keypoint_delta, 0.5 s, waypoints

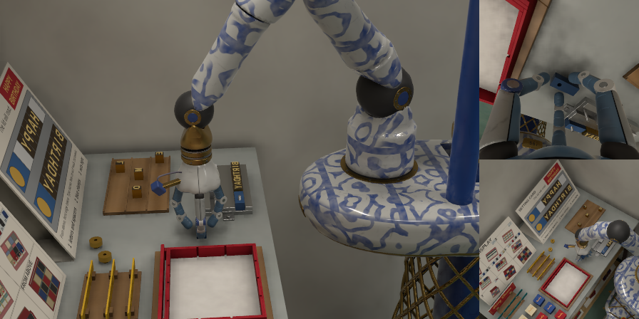R -92 825 1325, 1 100 0, -10 0 99, 36, tips 0 -26 147, 23 13 147, -22 13 147. Base. Camera 851, -1 46 89, 100 2 0

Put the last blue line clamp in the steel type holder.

R500502500498499513501499488t500506500i495497500m505497500
